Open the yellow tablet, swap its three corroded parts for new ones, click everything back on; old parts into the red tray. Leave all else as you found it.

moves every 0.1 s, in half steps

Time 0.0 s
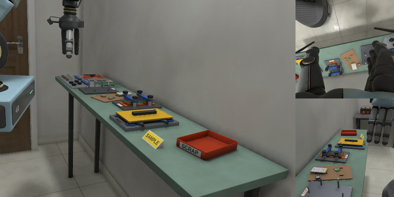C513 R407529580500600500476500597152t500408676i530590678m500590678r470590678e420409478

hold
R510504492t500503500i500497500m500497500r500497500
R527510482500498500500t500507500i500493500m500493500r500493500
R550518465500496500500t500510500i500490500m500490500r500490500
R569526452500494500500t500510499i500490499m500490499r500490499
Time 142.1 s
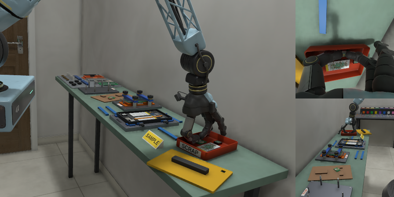C513 R552586471517597514576478561007t500482659i530595676m500512660r470594676e474428431

Rt500497500i500509496m500504500r500509496
Rt500496500i500517491m500506500r500519490
Rt500498499i500517490r500519489
Ri500516489r500514490
Ri500514489r500511492
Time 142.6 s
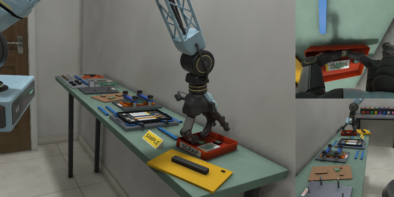C513 R552586471517597514576478561016t500479658i530616664m500518661r470616664e474428431

Ri500511492r500510492
hold
Ri500503498r500503497
Rr500501499
Rr500501499
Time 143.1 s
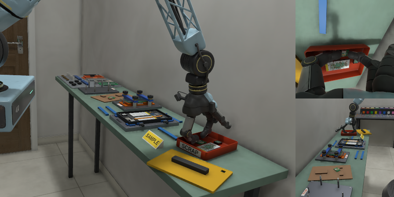C513 R552586471517597514576478561016t500479658i530624658m500518661r470622659e474428431

Rr500503497
hold
R500496500i500501499
R500482500
R497468503500498500500r500504496e483484489
R487462515500494500500e480480492
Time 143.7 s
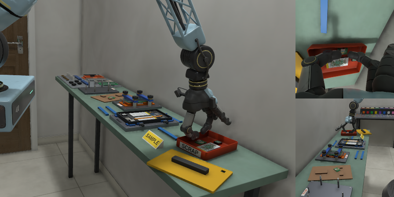C513 R551581471517597514575477562016t500479658i530623658m500518661r470622659e472426430

R478466531500488500500i500502498e479482498
R466476548498478500500
R456486561498468502500r500503497
R452490570498464502500
R449488575498462502500r500504496
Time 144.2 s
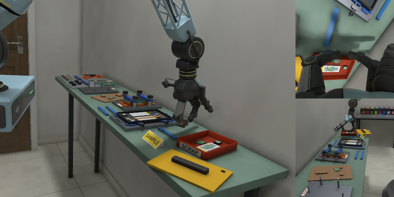C513 R541576486513598517558479579016t500479658i530623659m500518661r470621660e468422431

R445488577498462502500
R445488577498462500500r500503497
R447490577498462502500
R446490579498462502500
R447490577498464502500
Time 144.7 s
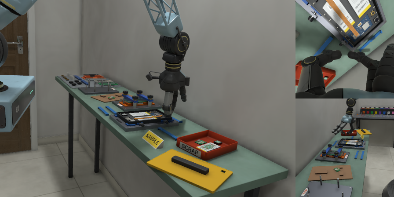C513 R526573507506598518527481595016t500479658i530623659m500518661r470621661e467422436

R445488577498464502500r500503497
R445488577500462500500
R447490577500462500500
R445490577498464500500r500503497
R445490577498464500500
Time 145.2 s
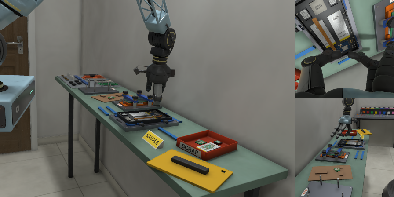C513 R514570526500599517496483598016t500479658i530623659m500518661r470619662e467423444

R445494577498462500500r500503497
R445496577498462500500r500503497
R447498577498464500500r500503497
R445498577500464500500
R445498577500462500500
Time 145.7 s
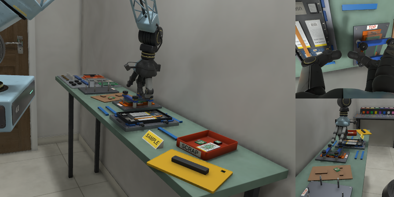C513 R498569549494599514460485590016t500479658i530623659m500518661r470616665e469427455

R445498577498462500500
R447498577498464500500r500506495
R447498577500464500500
R445498577500464498500e509532549
R444498580500462498500r500505496e506534554
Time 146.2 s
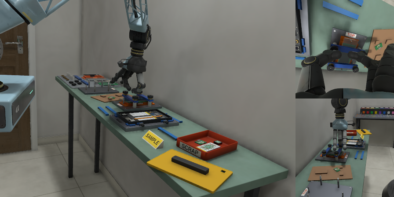C513 R484568569491599509431487572016t500479658i530623659m500518661r470618663e471435468

R445502577500462498500r500505496
R445502576500464498500r500505496
R447502575500464498500r500504496
R445502576500464500500
R448504573500464500500r500503497
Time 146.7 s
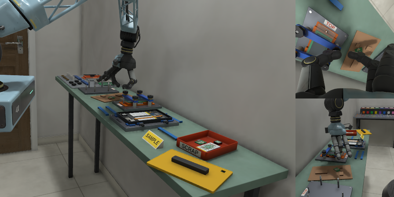C513 R469569590489599505411488544016t500479658i530623659m500518661r470621660e470444484

R453506566500466498500
R454522563500470498500r500505496
R456536561502472498500
R464540551502478498500r500502498
R475532534502484498500
